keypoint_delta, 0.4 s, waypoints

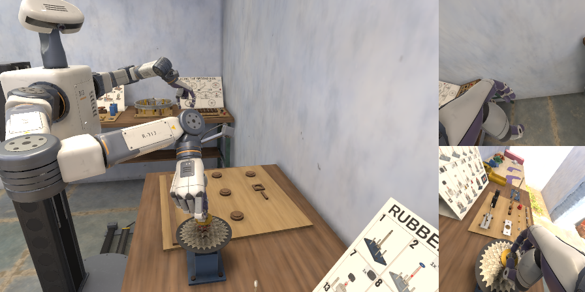R -35 376 510, 20 98 -2, -9 0 -100, 5, tips 17 32 107, 18 59 109, 7 45 63, -10 43 56, -22 42 51. L -171 290 1314, 1 100 -1, -81 1 -58, 55, tips 15 -12 124, 24 -82 125, 7 -82 125, -10 -40 66, -21 -39 59. Base. Camera 526, 0 36 93, 100 0 0

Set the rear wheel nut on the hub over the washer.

R501500499499500513497500487t499490499i499510499m500499505r500498504l501499503 L500500500497499497504499502t500500500i500500500m500500500r500500500l500499500 B500500500
